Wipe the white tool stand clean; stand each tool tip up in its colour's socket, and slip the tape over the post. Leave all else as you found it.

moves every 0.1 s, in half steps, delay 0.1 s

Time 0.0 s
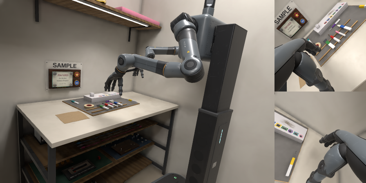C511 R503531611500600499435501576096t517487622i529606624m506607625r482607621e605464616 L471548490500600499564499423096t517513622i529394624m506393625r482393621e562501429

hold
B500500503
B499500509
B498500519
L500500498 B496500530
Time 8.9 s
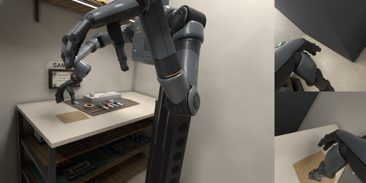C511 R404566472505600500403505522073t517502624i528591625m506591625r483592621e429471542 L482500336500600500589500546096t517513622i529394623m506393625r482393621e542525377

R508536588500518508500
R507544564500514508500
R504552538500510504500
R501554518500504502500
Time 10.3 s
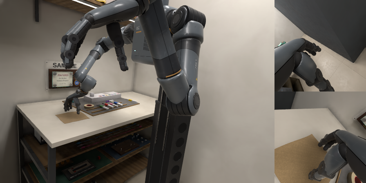C511 R405586490500600500406500535073t517502624i528591625m506591625r483592621e435477548 L482500336500600500589500546096t517513622i529394623m506393625r482393621e542525377

R502512500
R500512500
R500510500
R500510500
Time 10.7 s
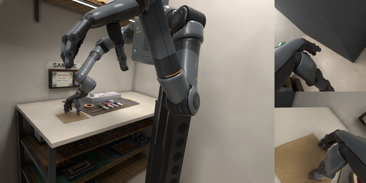C511 R405588490500600500406500535073t517502624i528591625m506591625r483592621e435479547 L482500336500600500589500546096t517513622i529394623m506393625r482393621e542525377

R500510500
R500510500
R500510500
R500510500
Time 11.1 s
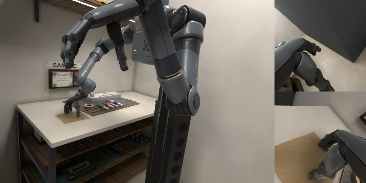C511 R405590490500600500406500535073t517502624i528591625m506591625r483592621e435480546 L482500336500600500589500546096t517513622i529394623m506393625r482393621e542525377

R500510500
R500512500
R500500500t500501500m500499500r500496500
Rt500506500i500498500m500498500r500495500
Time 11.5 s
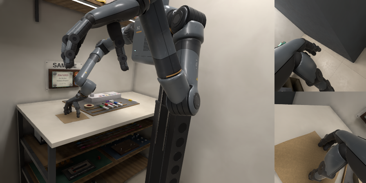C511 R405592490500600500406500535073t517502624i528591625m506591624r483592621e435481546 L482500336500600500589500546096t517513622i529394623m506393625r482393621e542525377

Rt500510500i500495500m500497500
Rt500510500i500494500m500496500r500497500
Rt501510500i500494500m500495500r500496500
Rt501509500i500494500m500494500r500495500
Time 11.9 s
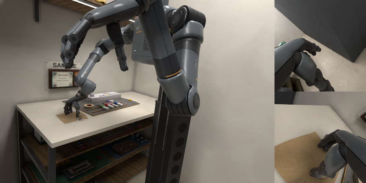C511 R405591490500600500406500535061t517510624i527586625m506588624r484586621e435481546 L482500336500600500589500546096t517513622i529394623m506393625r482393621e542525377

Ri500495500m500494500r501494500
Rt500503499m500495500r501493500
Ri500498499m500496500r501494500
R500502500i500498500m500497500r500495500
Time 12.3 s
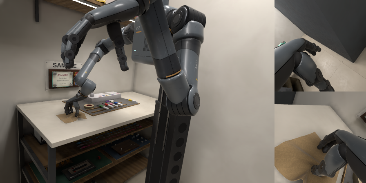C511 R405591490500600500406500535048t517516623i527581625m506581624r485579621e435481546 L482500336500600500589500546096t517513622i529394623m506393625r482393621e542525377

Ri500498500m500497500r500496500
Ri500498500r500497500
Rt500507500i500495500m500496500r500498500
R500502500t501514498i499491499m500495499r500498500
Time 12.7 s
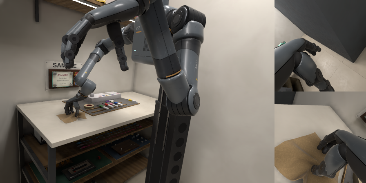C511 R405591490500600500406500535045t517517623i526579625m506577624r485574621e435481546 L482500336500600500589500546096t517513622i529394623m506393625r482393621e542525377

Rt501519497i499488498m500493499r500498500
Rt501516497i499489498m500493499r500496500
R500502500t501511498i499492499m500493500r500495500
R500502500t500507498i499494499m500494499r501494500
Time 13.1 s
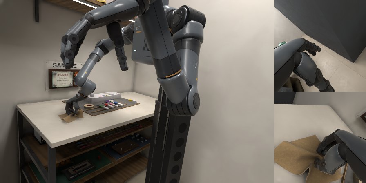C511 R405592490500600500406500535015t518536620i525566623m506569623r485570621e435481546 L482500336500600500589500546096t517513622i529394623m506393625r482393621e542525377

Rt500506499i500494500m500494500r501494500
R500504500t500505499i500495499m500495499r500495500
R500502500t500504499i500496499m500496500r500495500
Rt500504499i500496499m500496500r500495500
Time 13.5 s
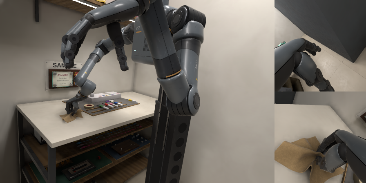C511 R405592490500600500406500535002t518543619i525559622m506562622r486563621e435481546 L482500336500600500589500546096t517513622i529394623m506393625r482393621e542525377

hold
R500502500t500504499i500496499m500497500
R502504500t500505499i500495499m500497500r500498500
Rm500497500r500498500
R502502500t500506498i499494499m500496499r500498500
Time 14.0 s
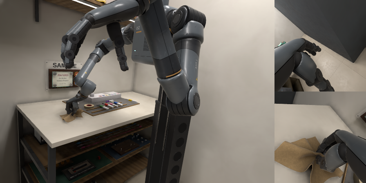C511 R405592490500600500406500535000t518543619i525559622m506559623r486559621e435481545 L482500336500600500589500546096t517513622i529394623m506393625r482393621e542525377

Rt500507498i499493498r500498500
Rm500496499r500498500
Ri499493498m500496499
Rt501508497i499492498m500495499
Rr500499500
Rt501509497
R500500500i499491497m500495498r500498500
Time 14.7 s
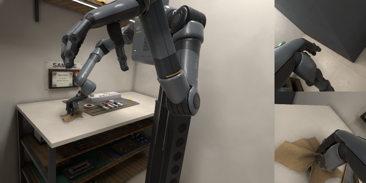C511 R405592490499600500406500535000t518542621i525558624m506558624r487555621e435481546 L482500336500600500589500546096t517513622i529394623m506393625r482393621e542525377

R500492500t501510496
R500472500m500495498
R500448500r500499500
R500422500t501510496m500497499
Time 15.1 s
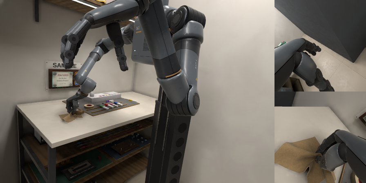C511 R405588490500600500406500535000t518543621i524558624m506555623r487554621e435479547 L482500336500600500589500546096t517513622i529394623m506393625r482393621e542525377

R500404500
R500400508502502498500
R503406518502506498500i499491497
R504424546502514496500
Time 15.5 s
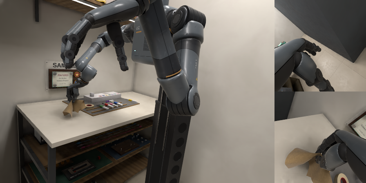C511 R405568491500600500407500536000t518543621i524558624m506554623r487553621e436467552 L482500336500600500589500546096t517513622i529394623m506393625r482393621e542525377

R508446576504524494500m500497499
R511464604506532492500t501511496
R514474621506538490500r500499500
R514480629506542490500i499491497
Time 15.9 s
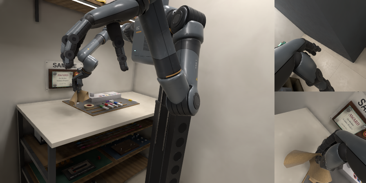C511 R407557509505600503415503553000t518543621i524557624m506554623r487553621e443452559 L482500336500600500589500546096t517513622i529394623m506393625r482393621e542525377

R516482631506544490500i499490497m500496499
R516482629506544490500
R516482627506544492500t501512495r500499500
R516484625506542492500i499490496m500496498
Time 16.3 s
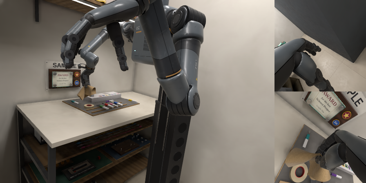C511 R411553537513599503437506578000t518542621i524557624m506554624r487552621e454438564 L482500336500600500589500546096t517513622i529394623m506393625r482393621e542525377

R516484623504540494500t501513495
R516484623504538498500
R516484623502538500500
R516484625502538502500
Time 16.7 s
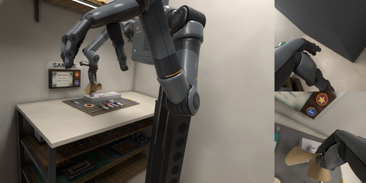C511 R414549564517599501463505593000t518543621i524557624m506554624r487551621e461429564 L482500336500600500589500546096t517513622i529394623m506393625r482393621e542525377

R516484629502540506500
R514488631503540512500e516492503
R512490632503540516500
R510498620505536516500
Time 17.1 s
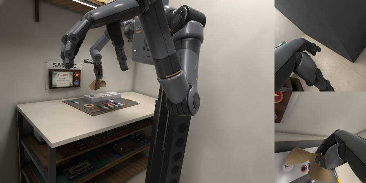C511 R417547592511599497492503600000t518543621i524557624m506554624r487551621e465425564 L482500336500600500589500546096t517513622i529394623m506393625r482393621e542525377

R509512604505530514500
R503538570505520512500
R502562540504510508500
R499580516
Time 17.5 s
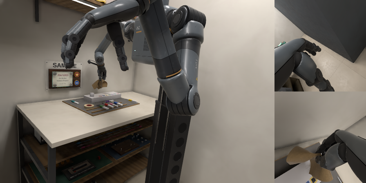C511 R418552611501600499512501599000t517543621i524557624m506554624r487551621e463430566 L482500336500600500589500546096t517513622i529394623m506393625r482393621e542525377

R500588504
R500582500
R502568498
R500548498
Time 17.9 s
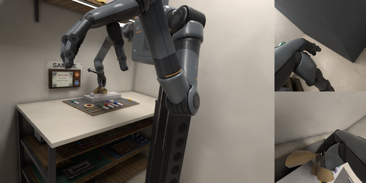C511 R418570613500600499512500599000t517543621i524557624m506554624r487551621e455444566 L482500336500600500589500546096t517513622i529394623m506393625r482393621e542525377

R500530498
R500514500
hold
hold
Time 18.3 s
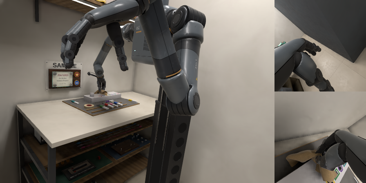C511 R418575612500600500512500599000t517543621i524557624m506554624r487551621e453450566 L482500336500600500589500546096t517513622i529394623m506393625r482393621e542525377

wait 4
R500502498500502500500
R502506498
R502512498
R502514498
R500512498
